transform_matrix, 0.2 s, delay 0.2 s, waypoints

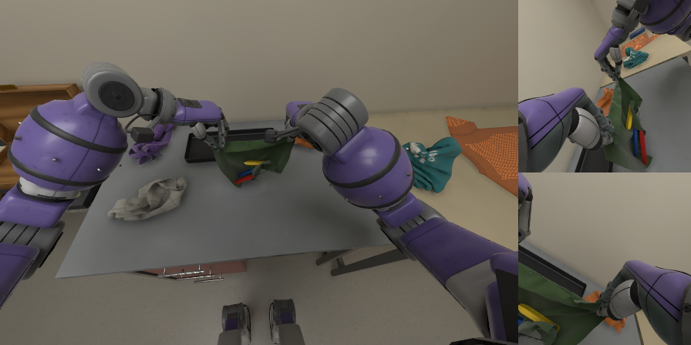R 479 -117 1023, 25 -1 -97, 96 -7 25, 0, tips 14 39 125, 22 49 125, 4 50 125, -13 47 122. L 470 70 1022, 8 -15 -99, -46 87 -17, 0, tips 15 -39 125, 25 -49 125, 8 -50 125, -10 -43 56. Base. Head -5 55. Camera 142 -6 1342, 57 -5 -82, -9 -100 0
right matrix: 0.071 0.964 0.255 0.479 0.997 -0.070 -0.015 -0.117 0.004 0.255 -0.967 1.023; gripper: 0.000; thumb: 0.014 0.039 0.125; index: 0.022 0.049 0.125; middle: 0.004 0.050 0.125; ring: -0.013 0.047 0.122
left matrix: -0.885 -0.459 0.078 0.470 -0.466 0.872 -0.149 0.070 0.001 -0.168 -0.986 1.022; gripper: 0.000; thumb: 0.015 -0.039 0.125; index: 0.025 -0.049 0.125; middle: 0.008 -0.050 0.125; ring: -0.010 -0.043 0.056
base: 0.000 0.000 0.000
head: -0.086 0.958

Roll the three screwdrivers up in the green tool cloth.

right matrix: 0.071 0.964 0.255 0.479 0.997 -0.070 -0.015 -0.117 0.003 0.255 -0.967 1.025; thumb: 0.019 0.071 0.111; index: 0.019 0.032 0.117; middle: 0.005 0.042 0.121; ring: -0.013 0.048 0.122
left matrix: -0.881 -0.465 0.087 0.470 -0.474 0.866 -0.158 0.070 -0.002 -0.180 -0.984 1.026; thumb: 0.018 -0.068 0.111; index: 0.019 -0.036 0.119; middle: 0.004 -0.037 0.117; ring: -0.010 -0.041 0.057
